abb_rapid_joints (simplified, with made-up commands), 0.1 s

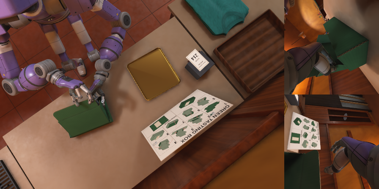R joints 77 21 -49 129 -1 -62 -7, 555 42 299, 92 0 -39, 21 85 49, 64, tips 15 7 124, 24 86 125, 6 86 125, -10 40 66. L joints 43 35 -36 115 -6 -14 -47, 568 73 116, 100 4 -4, -4 100 -4, 0, tips 16 -29 123, 22 -41 122, 5 -41 122, -10 -44 56. Torso joints 333. Base. Camera 747 243 1179, -14 6 -99, 38 92 0
T_ROB_R: MoveAbsJ [76.9,20.9,-49.4,129.2,-0.8,-62.0,-6.9], v10, fine, tool0;
T_ROB_R: g_MoveTo 63.8;
T_ROB_R: Set_thumb [15.2,7.5,124.4];
T_ROB_R: Set_index [23.5,86.2,125.4];
T_ROB_R: Set_middle [5.8,86.2,125.1];
T_ROB_R: Set_ring [-10.1,40.4,65.8];
T_ROB_L: MoveAbsJ [42.6,34.7,-35.9,115.3,-5.8,-13.8,-47.2], v10, fine, tool0;
T_ROB_L: g_MoveTo 0.0;
T_ROB_L: Set_thumb [15.7,-29.4,123.1];
T_ROB_L: Set_index [21.6,-40.6,122.1];
T_ROB_L: Set_middle [5.5,-41.4,122.5];
T_ROB_L: Set_ring [-9.9,-43.5,55.9];
Set_torso [333.4];
Set_base [0.0,0.0,0.0];

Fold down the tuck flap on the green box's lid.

T_ROB_R: MoveAbsJ [72.3,17.1,-52.1,127.5,-11.0,-58.7,-5.3], v200, fine, tool0;
T_ROB_R: g_MoveTo 64.0;
T_ROB_R: Set_thumb [15.2,7.3,124.4];
T_ROB_R: Set_index [23.5,86.4,125.5];
T_ROB_R: Set_middle [5.8,86.4,125.1];
T_ROB_R: Set_ring [-10.1,40.4,65.9];
T_ROB_L: MoveAbsJ [42.6,34.6,-35.8,115.0,-5.8,-13.4,-47.2], v20, fine, tool0;
T_ROB_L: Set_thumb [21.7,-67.5,105.0];
T_ROB_L: Set_index [16.3,-27.7,113.9];
T_ROB_L: Set_middle [2.5,-21.5,105.5];
T_ROB_L: Set_ring [-9.9,-43.6,56.0];
Set_base [0.0,-0.1,0.0];
